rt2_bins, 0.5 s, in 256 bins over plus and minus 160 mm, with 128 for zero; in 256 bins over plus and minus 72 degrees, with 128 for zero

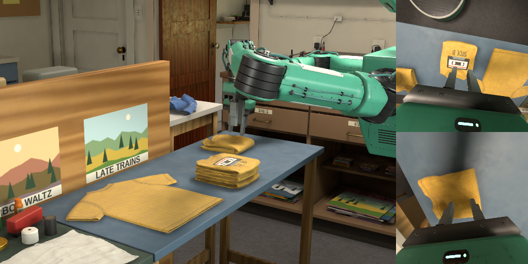R 648 -8 74, 8 0 -100, -100 -1 -8, 40. L 467 310 196, 1 1 -100, 1 100 1, 25. Base. Camera -327 1707 579, 54 -80 -25, -83 -56 1

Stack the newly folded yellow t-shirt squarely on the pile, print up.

0 104 136 114 128 131 128 155 128 128 128 128 128 128 196 128 128 128
